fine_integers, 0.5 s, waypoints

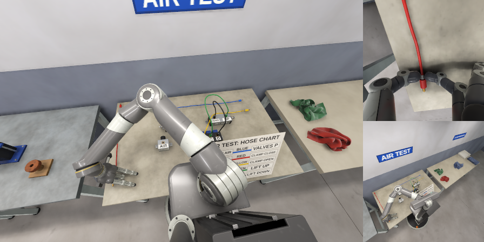R 214 513 3, 0 0 -100, -24 -97 0, 8, tips 0 -19 158, 30 121 160, 0 13 160, -30 125 157. Base. Camera 9 145 848, 54 -9 -84, -16 -99 0
21424,51325,319,31186,-3768,-3,789,0,-1852,15769,3035,12137,15998,0,1267,15983,-3034,12466,15697,0,0,0

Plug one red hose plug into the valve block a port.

21437,51297,52,31204,-3571,37,0,0,-606,15059,3034,11391,16633,0,-795,14741,-3034,11648,16406,0,0,7
